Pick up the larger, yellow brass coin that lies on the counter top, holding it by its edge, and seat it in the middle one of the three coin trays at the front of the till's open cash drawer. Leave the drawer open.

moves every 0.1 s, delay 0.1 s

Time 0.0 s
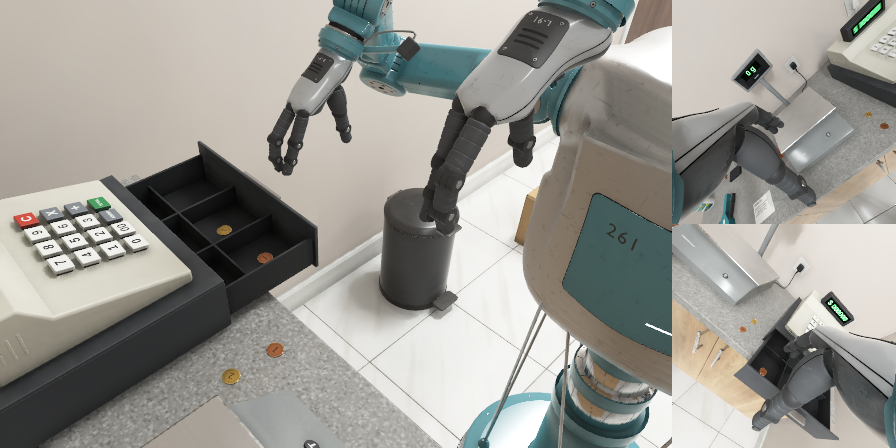C540 R493613427500600500426500432096t515488623i521606624m504606625e524612496 L530568347500600500574500568096t515512623i521394624m504394625e608543327

hold
Rm500498500
Ri498500500m500481499
Ri496500500m500456485
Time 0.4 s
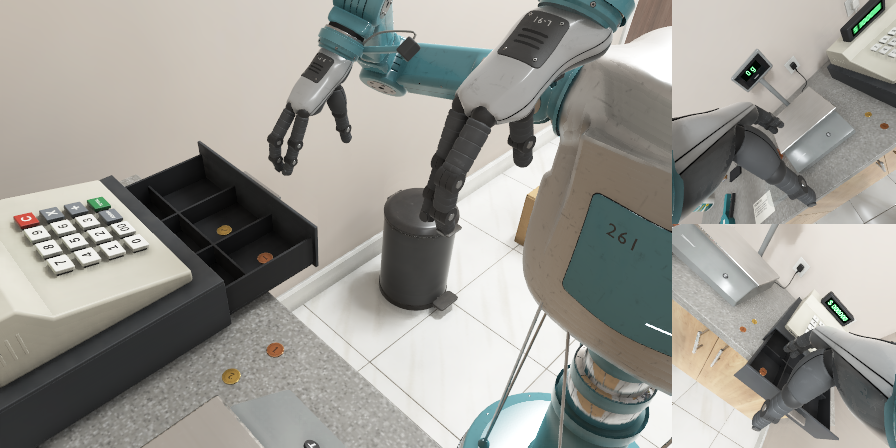C540 R493613427500600500426500432096t515488623i521606624m504605625e524612496 L530568347500600500574500568096t515512623i521394624m504394625e608543327

Ri495500500m501445462
Rm502459456
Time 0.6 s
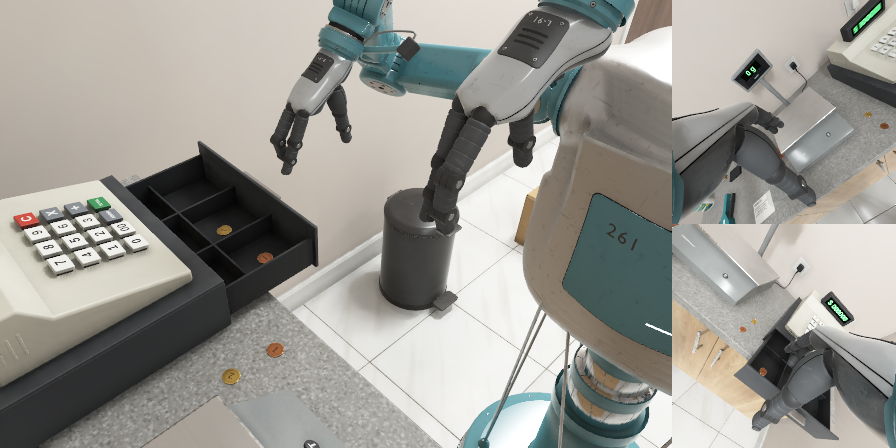C540 R493613427500600500426500432086t515488623i518605624m504573617e524612496 L530568347500600500574500568096t515512623i521394624m504394625e608543327

Ri498500500
Rm501496487
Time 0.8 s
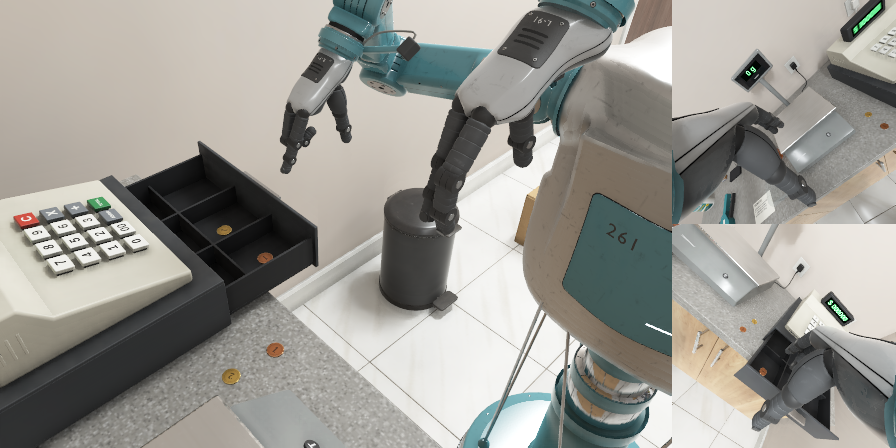C540 R493613427500600500426500432072t515488623i516604624m505546585e524612496 L530568347500600500574500568096t515512623i521394624m504394625e608543327

Rm501499493
Ri499499500
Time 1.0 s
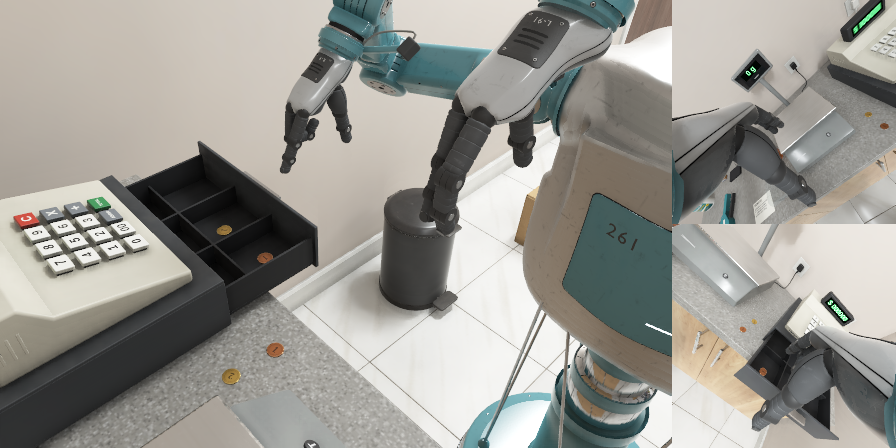C540 R493613427500600500426500432072t515488623i516605624m506544579e524612496 L530568347500600500574500568096t515512623i521394624m504394625e608543327

R499502497500501500500t500506501i499494501
R497505491500502500500t500511501i500489501
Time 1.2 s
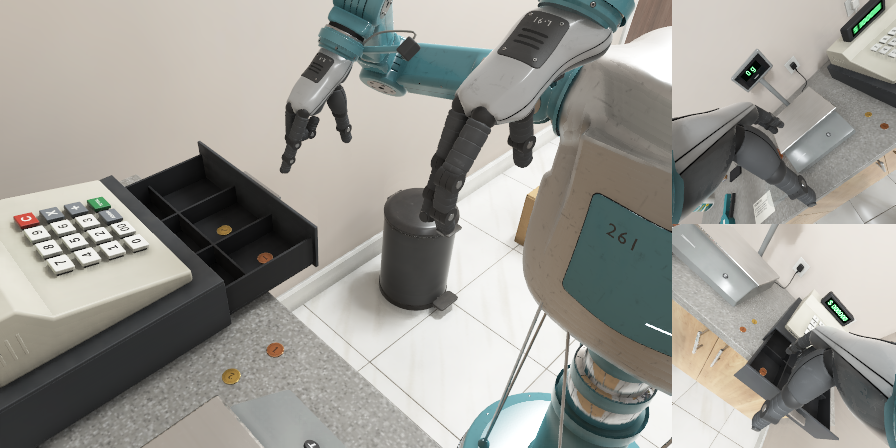C540 R493613427500600500426500432071t515488623i515604624m506543575e524612496 L530568347500600500574500568096t515512623i521394624m504394625e608543327

R495508485500503500500t500512501i500486498
R494511479500504500500t500511499i500487493
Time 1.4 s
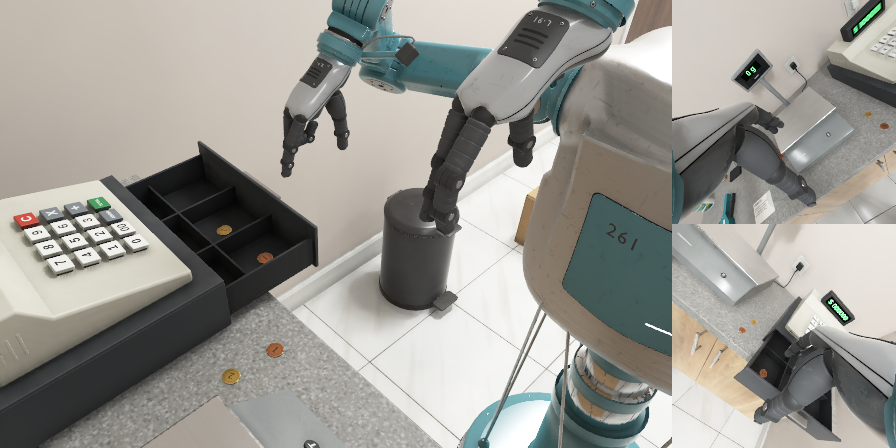C540 R492614426500600500425500433062t515494624i515598625m507543575e524611497 L530568347500600500574500568096t515512623i521394624m504394625e608543327

R492514474500506500500t500511493i500487485
R490517469500507500500t500512485i501488485
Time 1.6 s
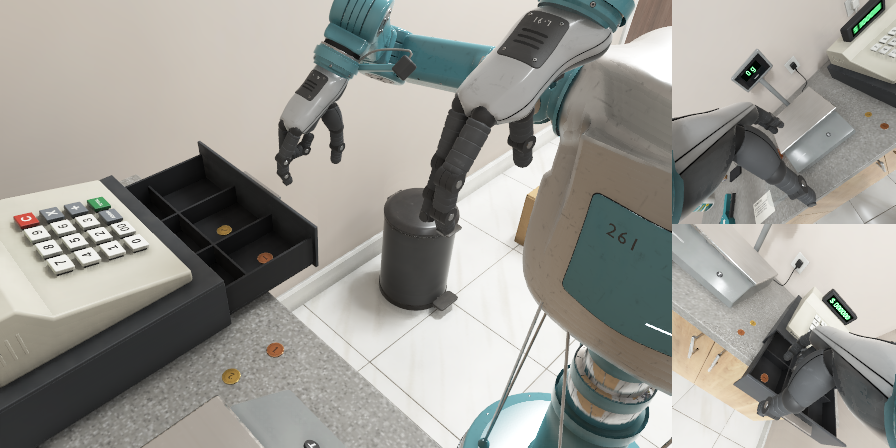C540 R491617420501600501423501436047t515503624i515586620m507543575e523607496 L530568347500600500574500568096t515512623i521394624m504394625e608543327

R488520465499508501500t500511484i501490490
R487522462499509501500t501509489i502490497
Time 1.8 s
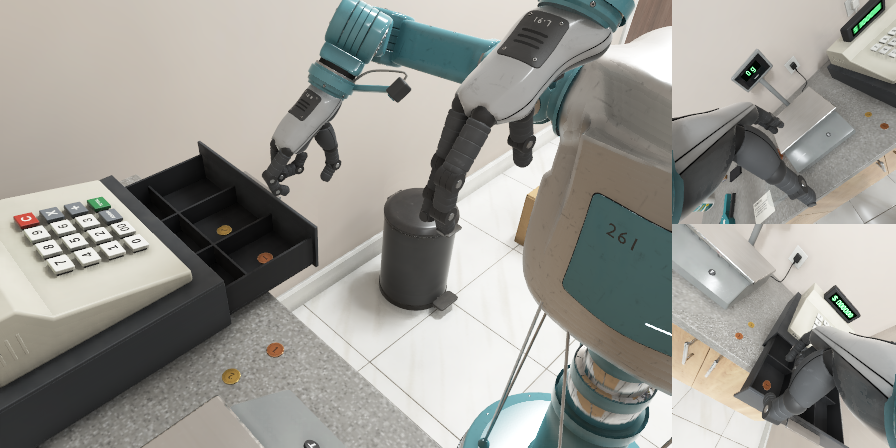C540 R488621413501600501419501441034t516512614i516577609m507543575e521599496 L530568347500600500574500568096t515512623i521394624m504394625e608543327

R487523462499509501500t501511495i500497499e486436469
R487523462499508500500t501506499e485446458
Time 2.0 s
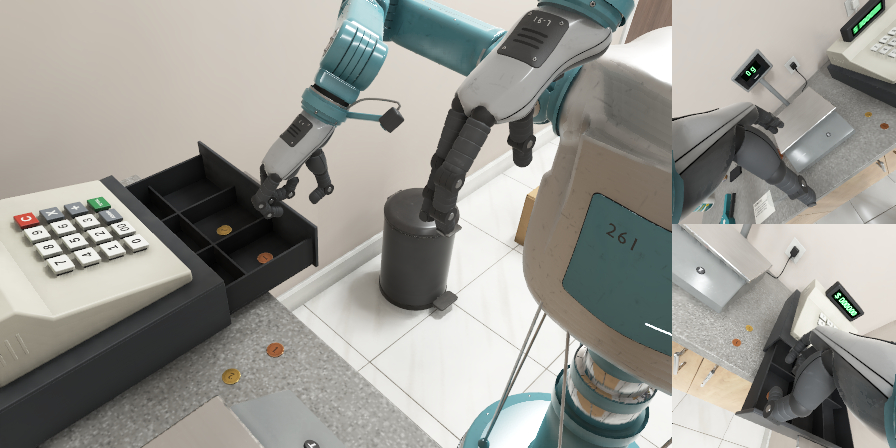C540 R485626405500600501415501447026t516517608i517572608m507543575e518585492 L530568347500600500574500568096t515512623i521394624m504394625e608543327

R487524461499508500500t500503498i501494498m500500498e483461451
R486523461499509501500t500499499i500497500m500500499
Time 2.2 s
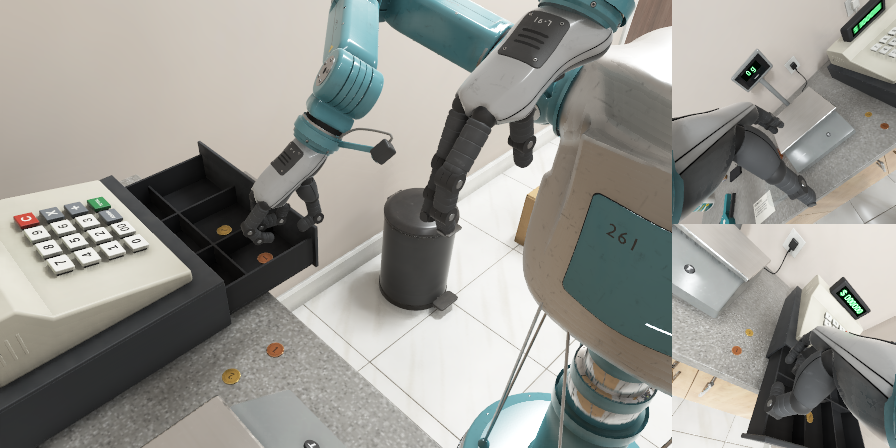C540 R482631397501600501412501452021t517522607i517572607m507543575e514572483 L530568347500600500574500568096t515512623i521394624m504394625e608543327

R486524462498509501500t500501500
R485525462498508500500t501503500
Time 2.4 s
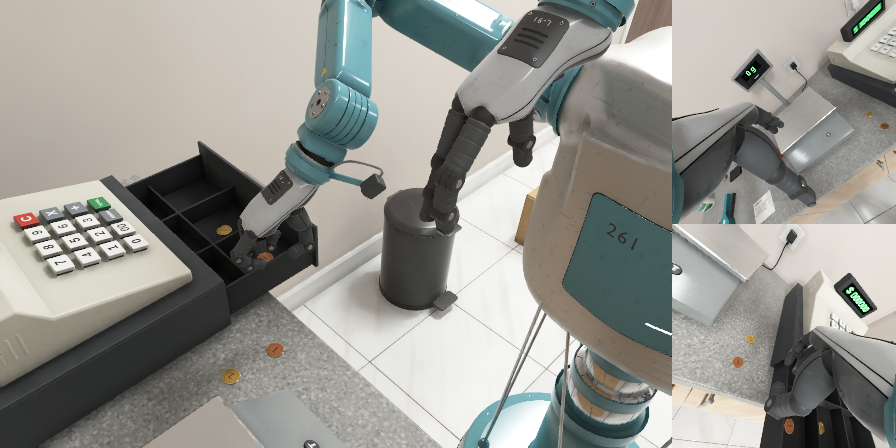C540 R479636389500600501409501458020t517521606i517568607m507543574e511566471 L530568347500600500574500568096t515512623i521394624m504394625e608543327

R485526463499508500500t500504499i500496499m500500499
R484527465499509501500t500508498i501491497m500500497
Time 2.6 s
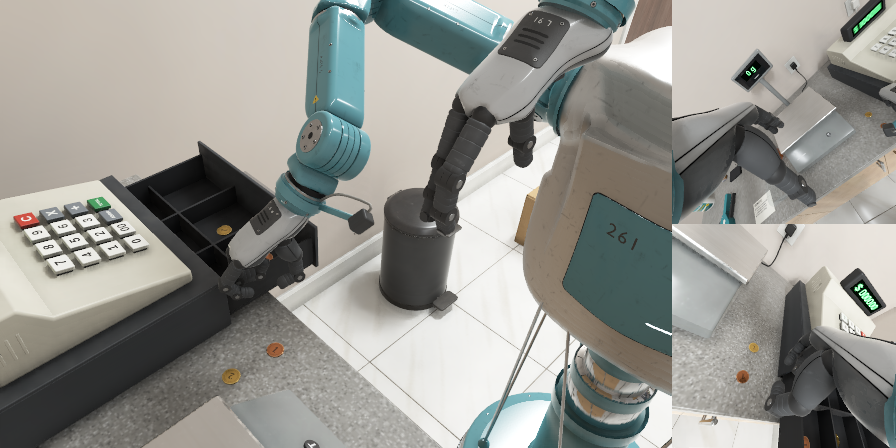C540 R476642381501600501407501464018t517523606i517569607m507543574e508564460 L530568347500600500574500568096t515512623i521394624m504394625e608543327

R484526469499507501500t500500501i500501500m500500501
R485524474499504501500t500498501
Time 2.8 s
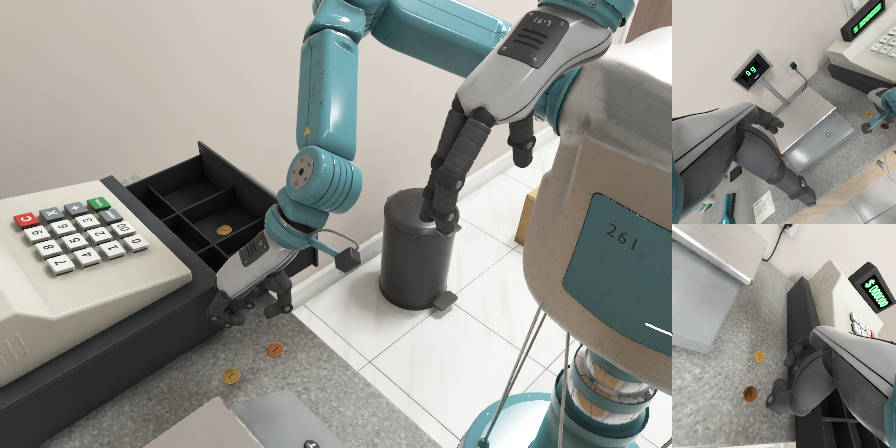C540 R472648374500600501405501470011t517527605i518564606m507543572e505565448 L530568347500600500574500568096t515512623i521394624m504394625e608543327

R486522481t500497501
R488518487
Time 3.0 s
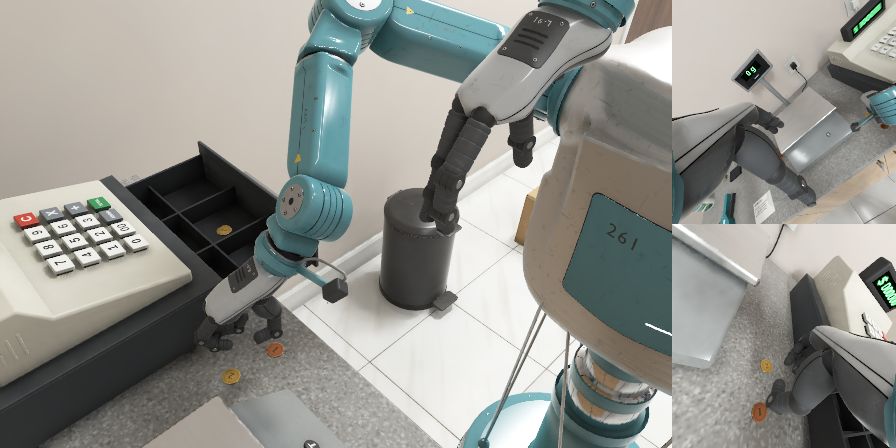C540 R469653369500600501404500472016t517525606i517568607m507543574e504568440 L530568347500600500574500568096t515512623i521394624m504394625e608543327

R491513492
R494509495
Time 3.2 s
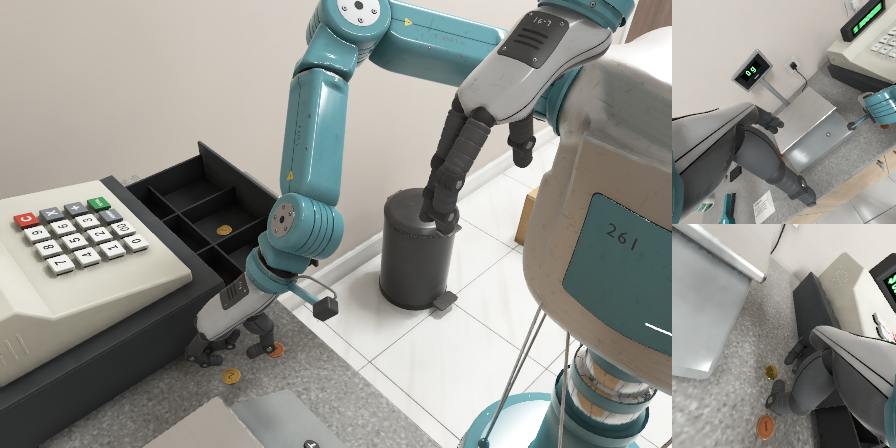C540 R467657366500600500404500472017t517525606i517569607m507543574e504571436 L530568347500600500574500568096t515512623i521394624m504394625e608543327

R496505498
hold
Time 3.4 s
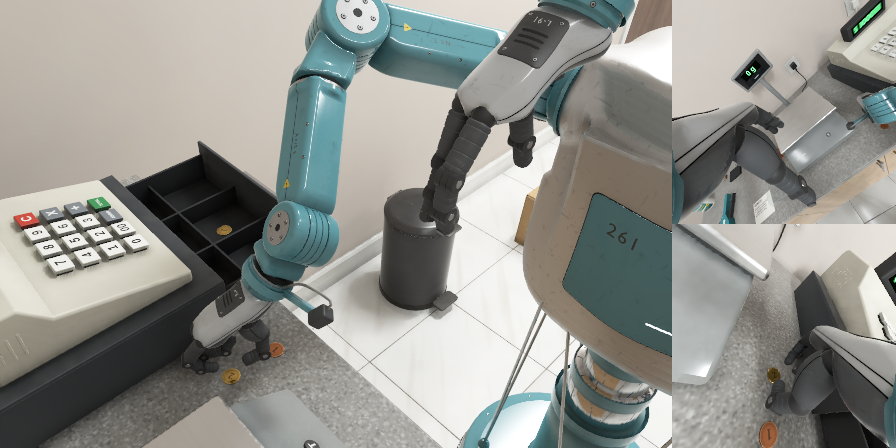C540 R466658366500600500404500472017t517525606i517569607m507543575e503572434 L530568347500600500574500568096t515512623i521394624m504394625e608543327

hold
hold
R500500500
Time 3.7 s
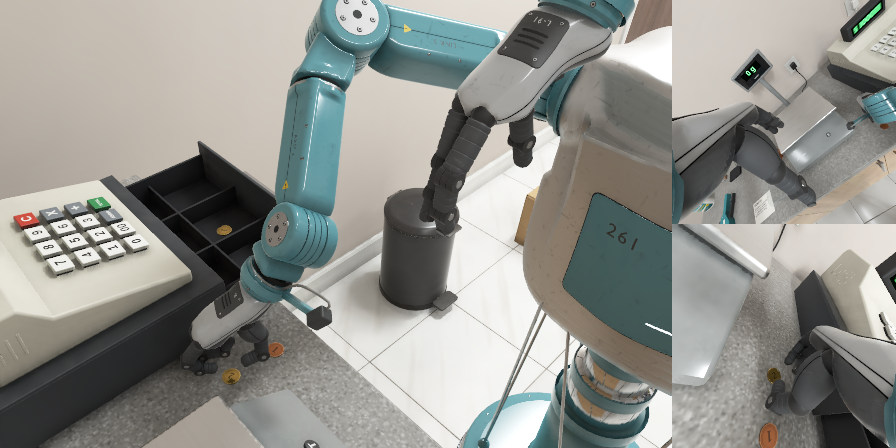C540 R465658366500600500404500472017t517525606i517569607m507543575e503573434 L530568347500600500574500568096t515512623i521394624m504394625e608543327

R500502500
R500505500
R499506500
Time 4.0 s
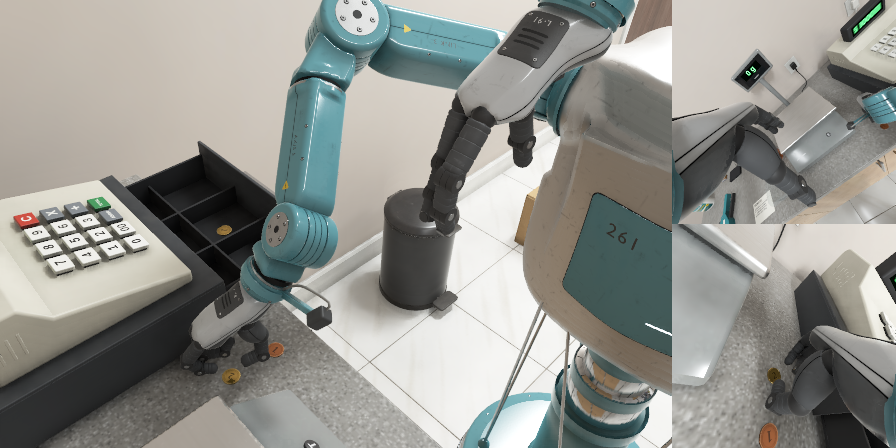C540 R465659366500600500404500472017t517525606i517569607m507543575e503573434 L530568347500600500574500568096t515512623i521394624m504394625e608543327

R499506499
R500506499
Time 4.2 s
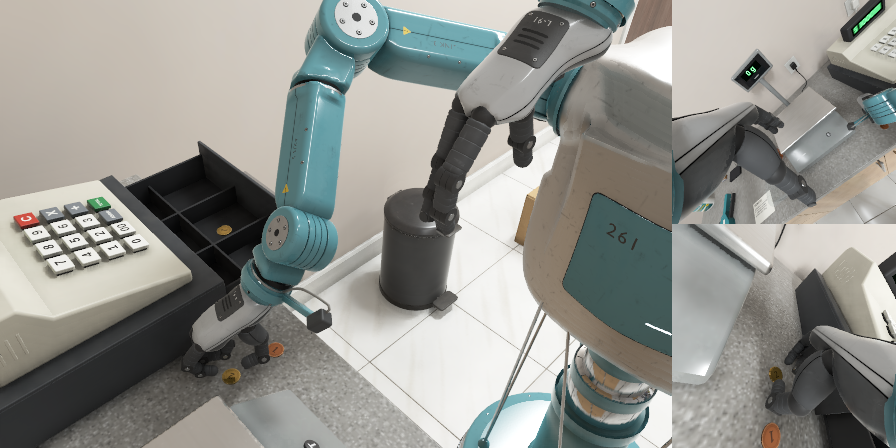C540 R465660366500600500404500472017t517525606i517569607m507543575e503573434 L530568347500600500574500568096t515512623i521394624m504394625e608543327

R500505500
R500505500
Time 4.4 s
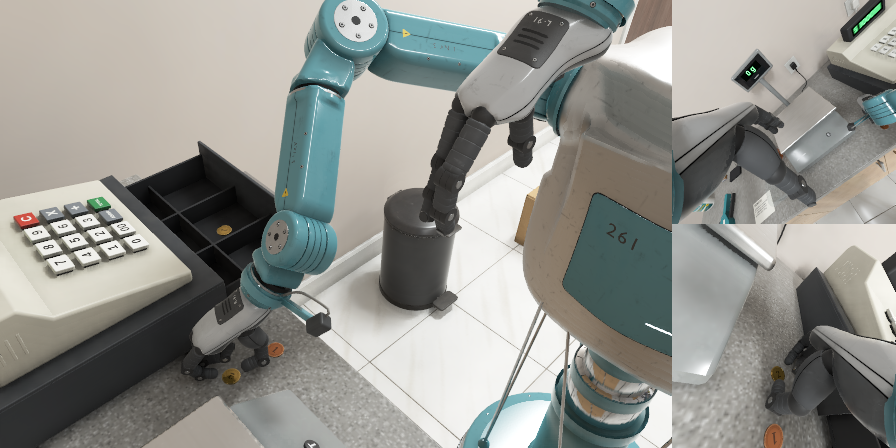C540 R465661365500600500404500472017t517525606i517569607m507543575e503574433 L530568347500600500574500568096t515512623i521394624m504394625e608543327

R500505500
R500506500
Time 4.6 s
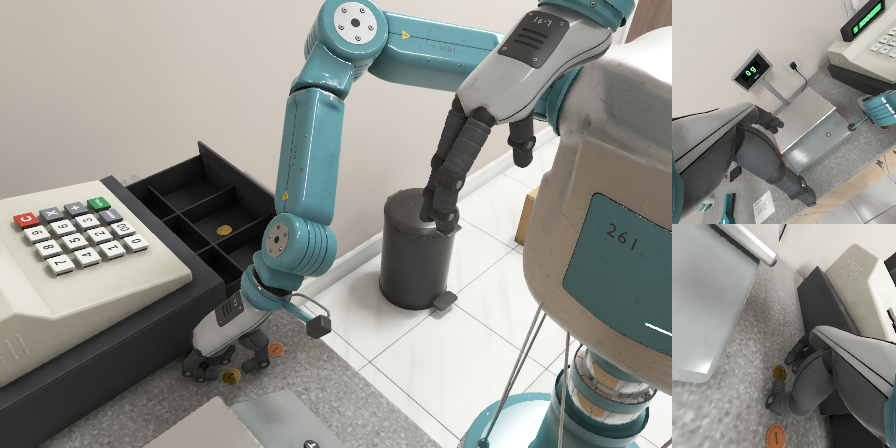C540 R465662365500600500404500472017t517525606i517569607m507543575e503575433 L530568347500600500574500568096t515512623i521394624m504394625e608543327

R500506500
R500500500
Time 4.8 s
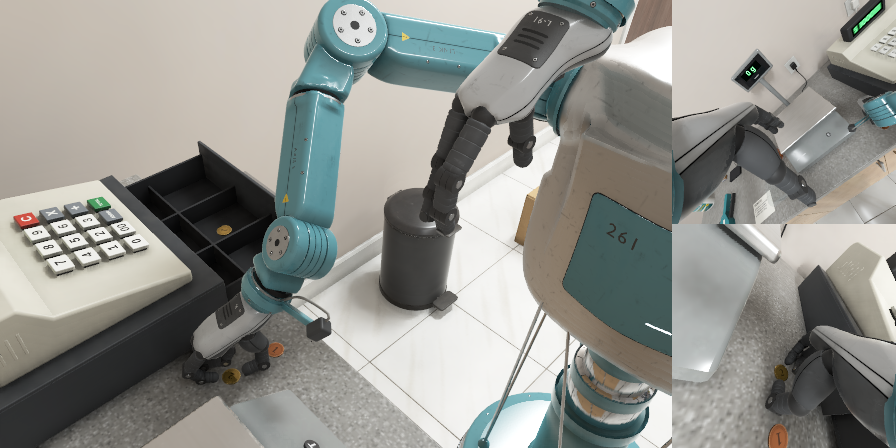C540 R465663365499600500404499472017t517525606i517569607m507543575e503575433 L530568347500600500574500568096t515512623i521394624m504394625e608543327

Ri500500501
hold
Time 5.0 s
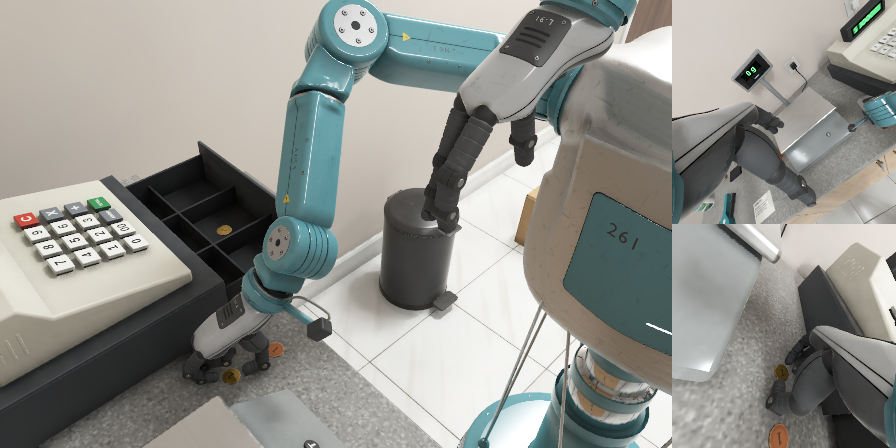C540 R465663365500600500404499472017t517525606i517569607m507543575e503575433 L530568347500600500574500568096t515512623i521394624m504394625e608543327

hold
hold
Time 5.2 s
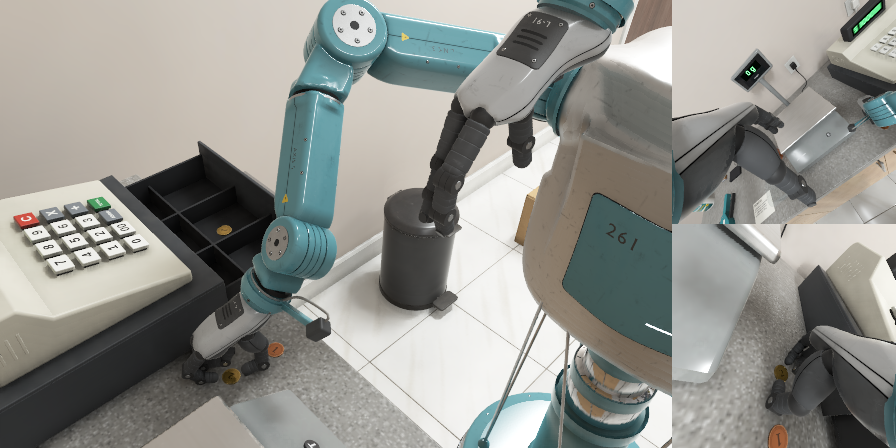C540 R465663365499600500404500472017t517525606i517569607m507543575e503575433 L530569347500600500574500568096t515512623i521394624m504394625e608543327

hold
Rt501504500i500496500
Rt501505500i501495500
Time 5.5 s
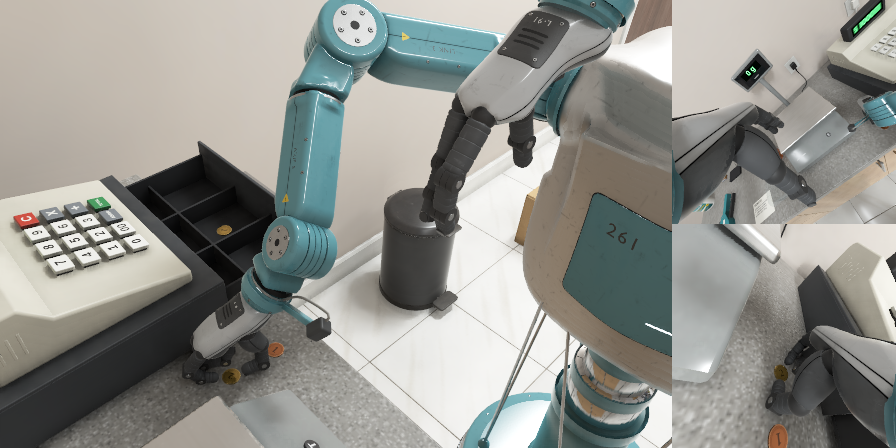C540 R465663365499600500404499472016t517525606i517569608m507543575e503575433 L530568347500600500574500568096t515512623i521394624m504394625e608543327

hold
Ri500495500
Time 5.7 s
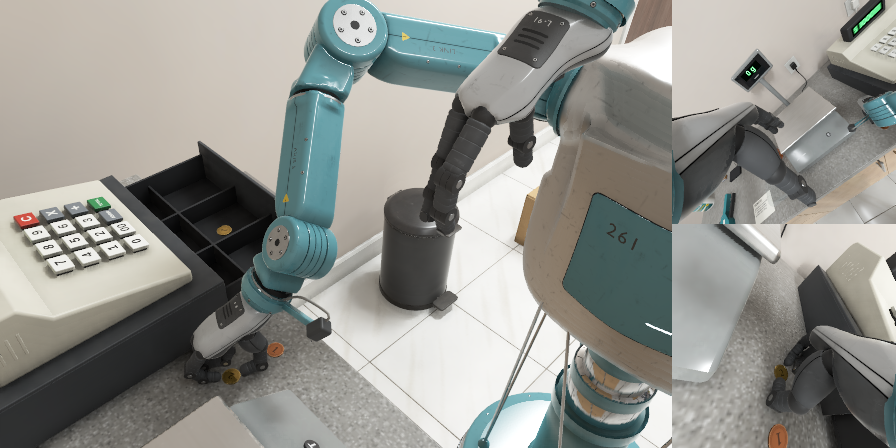C540 R465663365499600500404499472011t517528606i518565607m507543575e503575433 L530568347500600500574500568096t515512623i521394624m504394625e608543327

Ri500495500
Rt500497500i499500500
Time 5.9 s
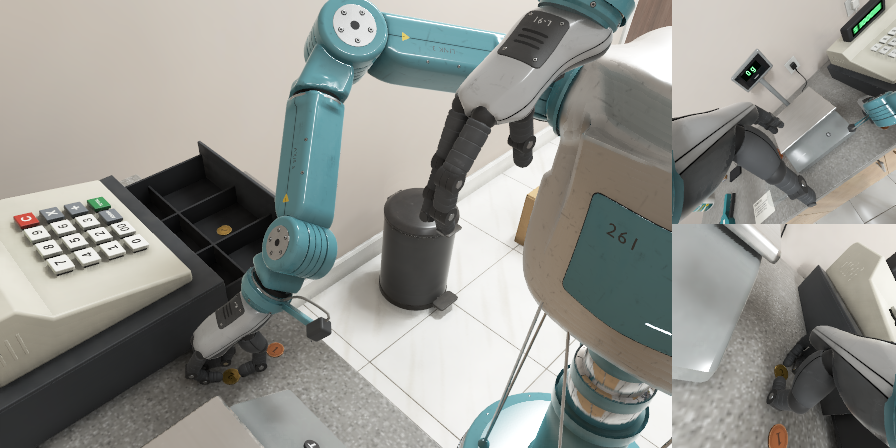C540 R465663365499600500404499472010t518529607i518564608m507543575e503575433 L530568347500600500574500568096t515512623i521394624m504394625e608543327

Rt500500499i501499499m500500499
Rt500502498i501497498m500500497
Rt500505499i501495499
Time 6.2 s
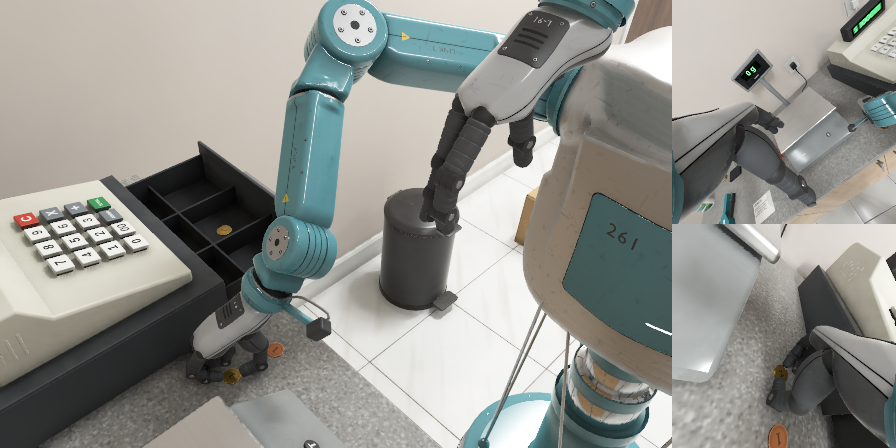C540 R465663365500600500404500472011t518528606i518563607m507543574e503575433 L530568347500600500574500568096t515512623i521394624m504394625e608543327

Rm500500497
Rm500500497
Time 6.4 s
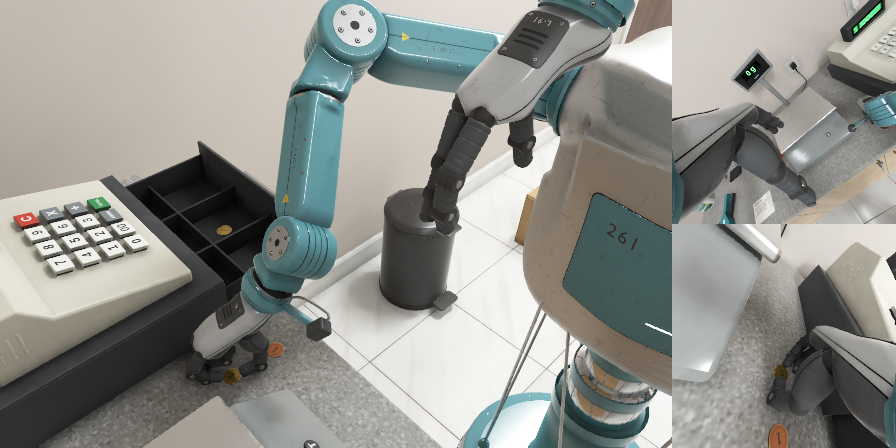C540 R465663365500600500404500472010t518528606i518563607m507543572e503575433 L530568347500600500574500568096t515512623i521394624m504394625e608543327

Rt500504498m500500497
Rm500500497
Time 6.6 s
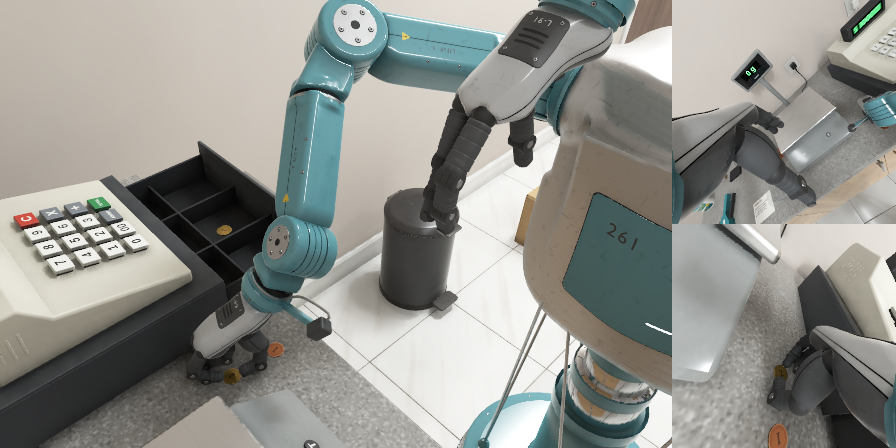C540 R465663365499600500404499472009t518529607i518563608m507543570e503575433 L530568347500600500574500568096t515512623i521394624m504394625e608543327

hold
Rm500500497
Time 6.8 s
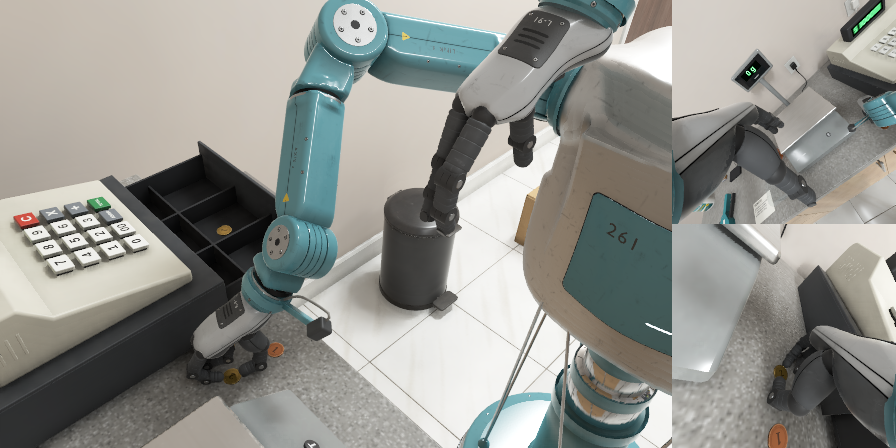C540 R465663365499600500404499472009t518529607i518563608m507543568e503575433 L530568347500600500574500568096t515512623i521394624m504394625e608543327

R500500500
R500496501m500500497
R501489501
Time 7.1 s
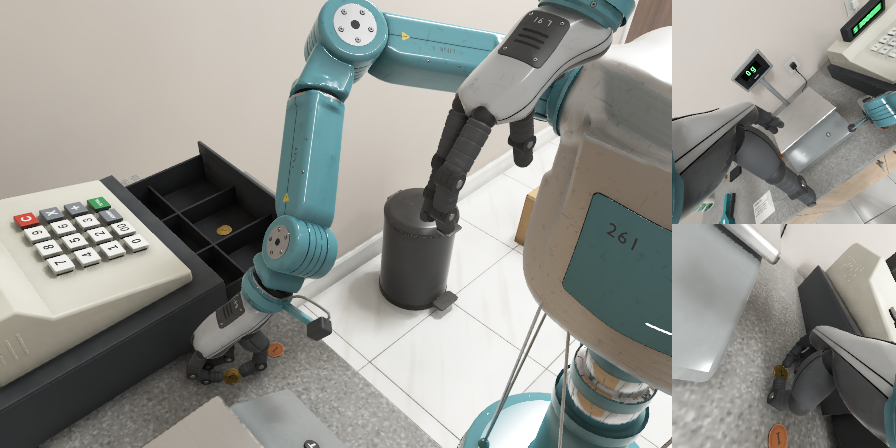C540 R465663365499600500404499472009t518529607i518563608m507543566e503575433 L530568347500600500574500568096t515512623i521394624m504394625e608543327

R504480502
R508473504i501495497m500501498
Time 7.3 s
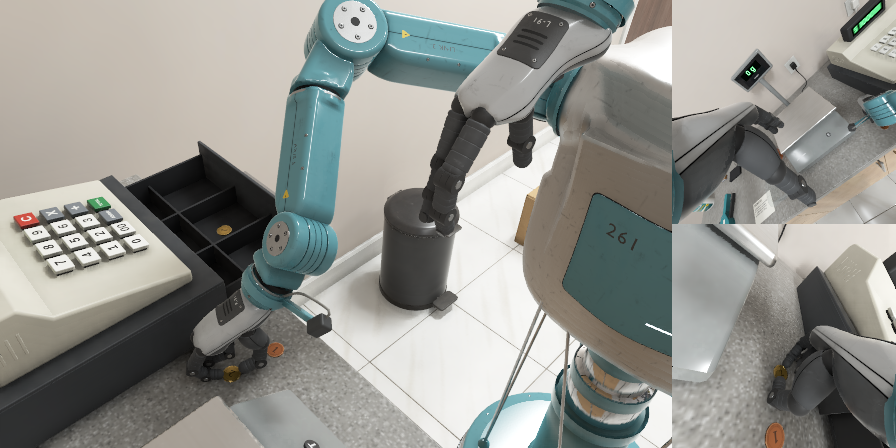C540 R465662366500600500404500472009t518529607i518563609m507543565e503574434 L530569347500600500574500568096t515512623i521394624m504394625e608543327

R511467510501502499500
R514464518502504499500
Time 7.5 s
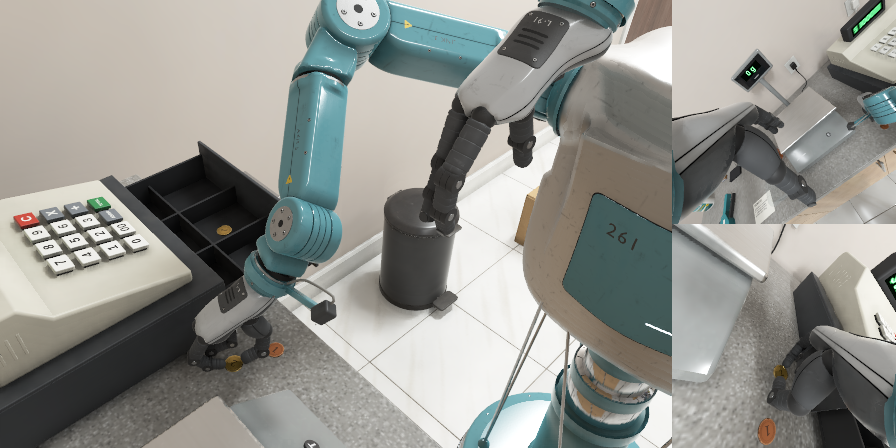C540 R467657366499600500404499472009t518529607i518563609m507543564e504570436 L530568347500600500574500568096t515512623i521394624m504394625e608543327

R514464529504507499500
R512467539506510498500
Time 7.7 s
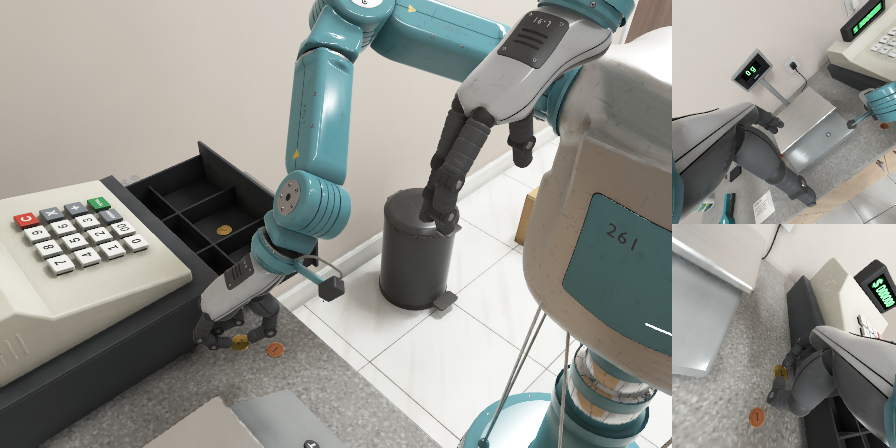C540 R470647370500600501403500474010t518529607i518563608m507544563e505565441 L530568347500600500574500568096t515512623i521394624m504394625e608543327

R506474546507511497500
R500481551507511497500
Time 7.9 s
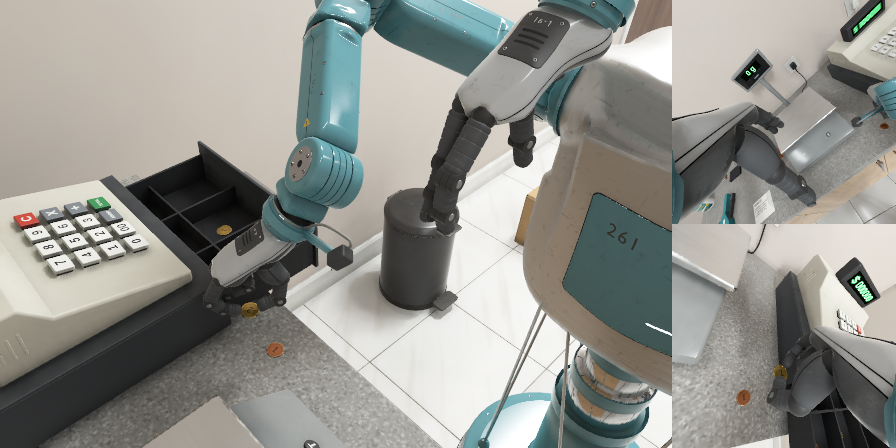C540 R473640378501600504402502481010t518529607i518563608m507544563e507561447 L530568347500600500574500568096t515512623i521394624m504394625e608543327

R495487554507511498500
R491493555507511498500
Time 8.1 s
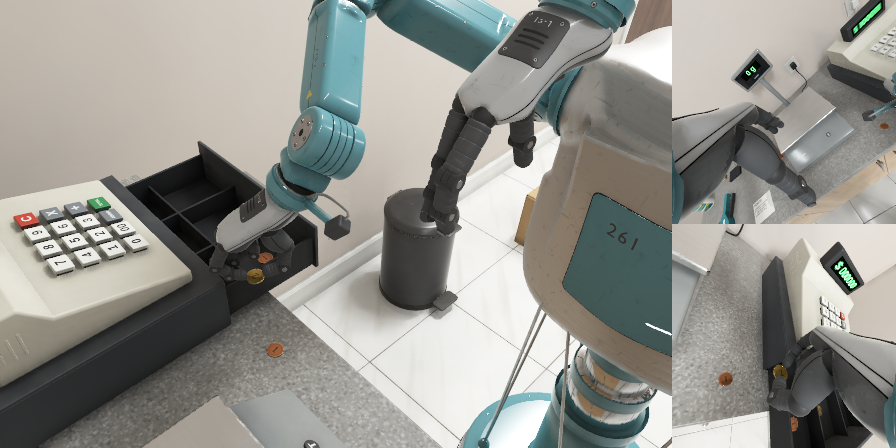C540 R473635389504600509401504489010t518529607i518563608m507544563e509559455 L530568347500600500574500568096t515512623i521394624m504394625e608543327

R487497554507511498500
R483501554507511498500
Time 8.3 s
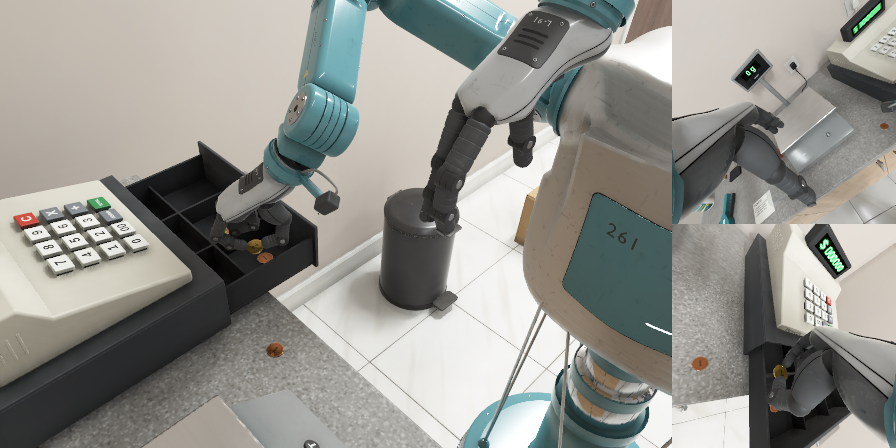C540 R472634401506599513400506497010t518529607i518563608m507544563e511560463 L530568347500600500574500568096t515512623i521394624m504394625e608543327

R481505553507511498500e504516529
R481508551507510498500
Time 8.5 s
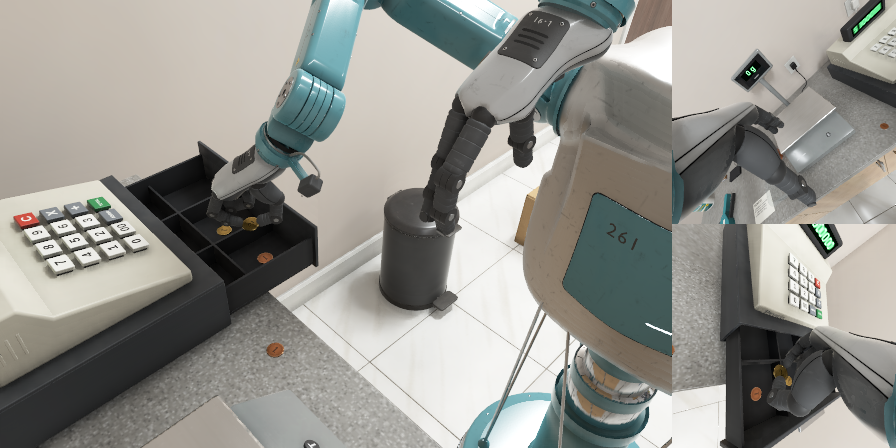C540 R469634413508598517400508506010t518529607i518563608m507544563e512562470 L530568347500600500574500568096t515512623i521394624m504394625e608543327

R481511547506510498500
R482513540505508499500
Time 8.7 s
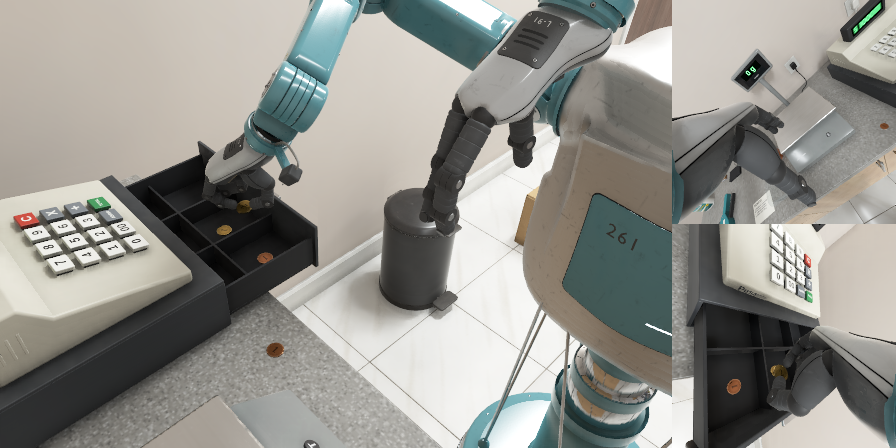C540 R465635424512597520401509514010t518529607i518563608m507544563e513566476 L530569347500600500574500568096t515512623i521394624m504394625e608543327

R486516531504505500500
R489516521
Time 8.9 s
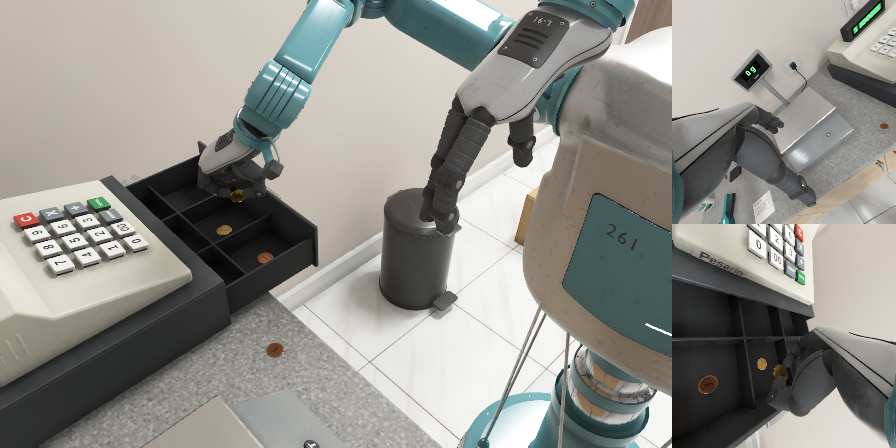C540 R461638433514596523403510520010t518529607i518563608m507544563e513569479 L530568347500600500574500568096t515512623i521394624m504394625e608543327

R494514511
R498510505
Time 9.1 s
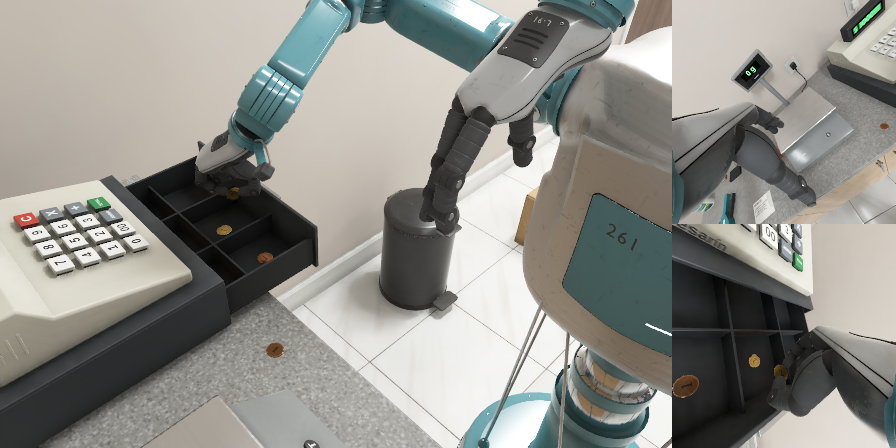C540 R459641438514596524403509522010t518529607i518563608m507544563e513572481 L530568347500600500574500568096t515512623i521394624m504394625e608543327

R499505502
hold
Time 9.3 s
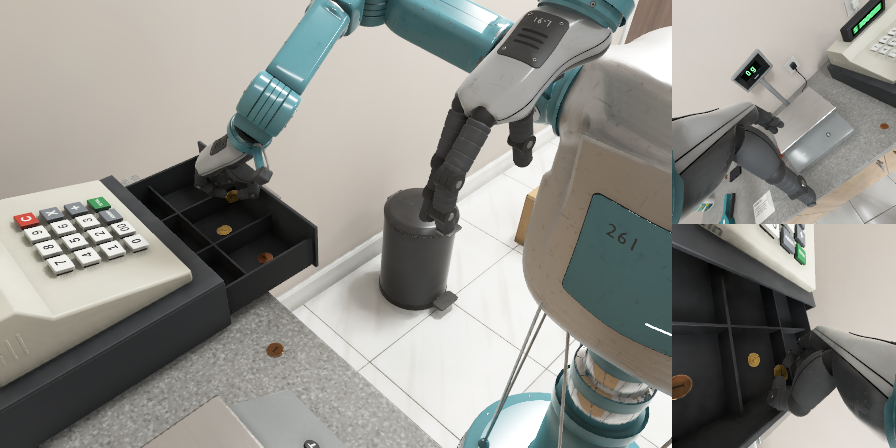C540 R458644439514596524403509522010t518529607i518563608m507544563e513573482 L530568347500600500574500568096t515512623i521394624m504394625e608543327

hold
R501505499
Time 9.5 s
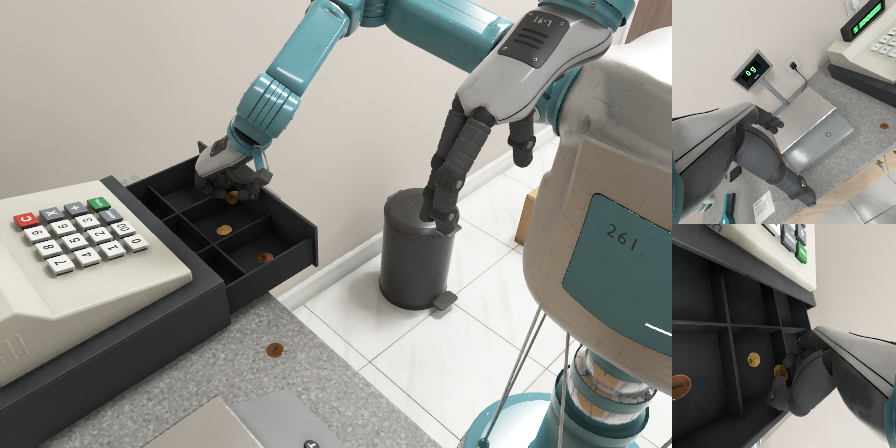C540 R458644439514596524403509522010t518529607i518563608m507544563e513573482 L530568347500600500574500568096t515512623i521394624m504394625e608543327

R501511499
R501515500
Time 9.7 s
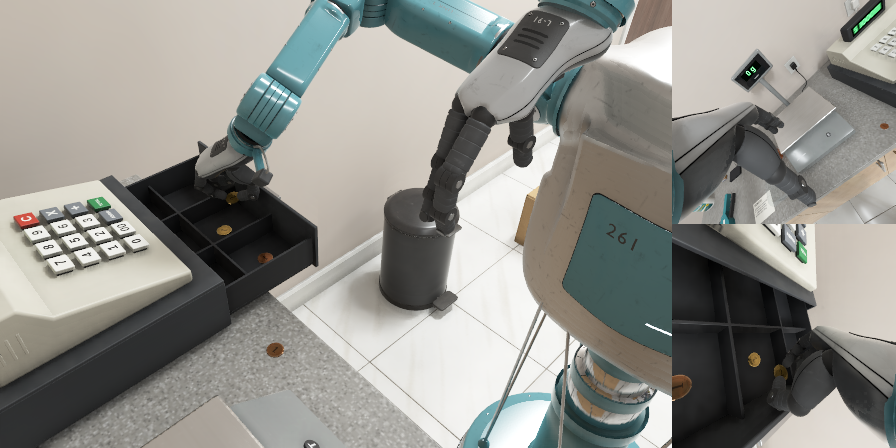C540 R458644439514596524403509522010t518529607i518563608m507544563e513573481 L530568347500600500574500568096t515512623i521394624m504394625e608543327

R500517500
R500518500
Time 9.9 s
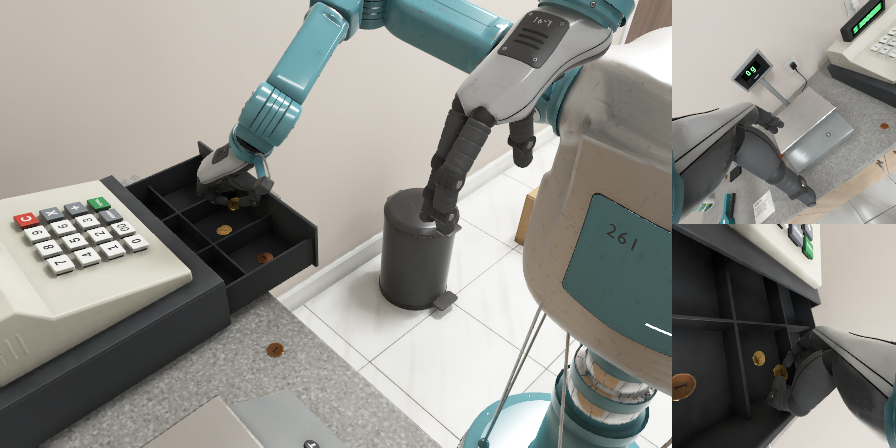C540 R459648439514596524403509522010t518529607i518563608m507544563e512574481 L530568347500600500574500568096t515512623i521394624m504394625e608543327

R500516500
R500513500
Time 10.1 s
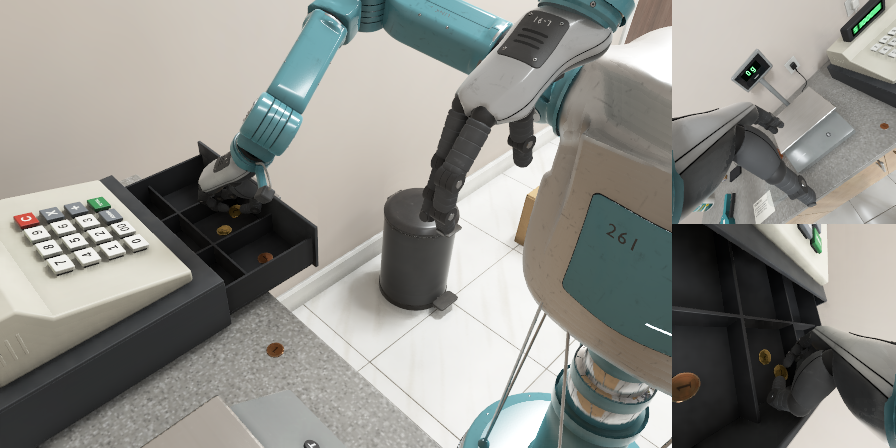C540 R459652439514596524403509522010t518529607i518563608m507544563e512575480 L530568347500600500574500568096t515512623i521394624m504394625e608543327

R500510500
R500507500
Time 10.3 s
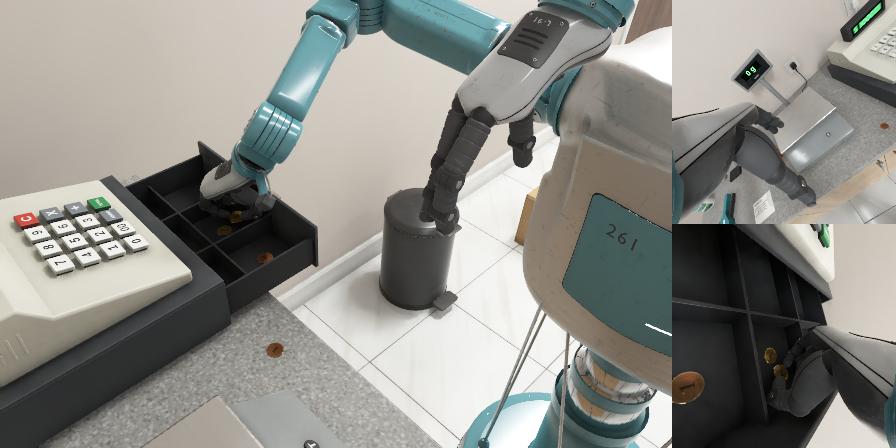C540 R459655439514596524403509522010t518529607i518563608m507544563e511575479 L530568347500600500574500568096t515512623i521394624m504394625e608543327

R500504500
hold
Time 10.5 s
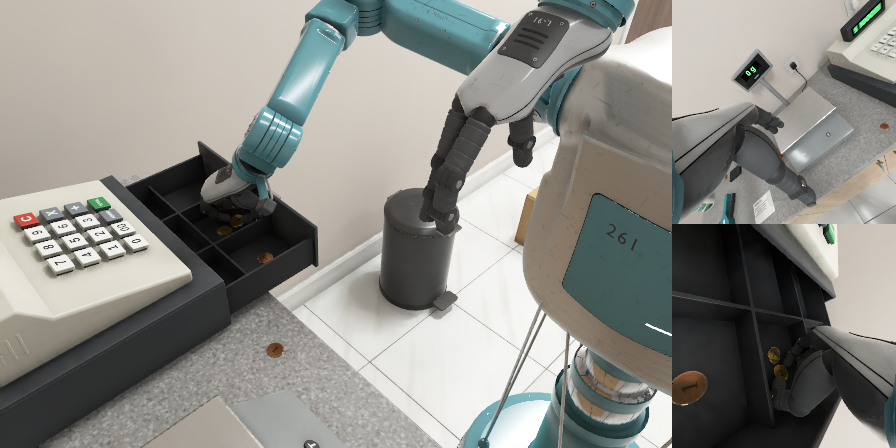C540 R458657439514596524403509522010t518529607i518563608m507544563e511576478 L530568347500600500574500568096t515512623i521394624m504394625e608543327

hold
hold
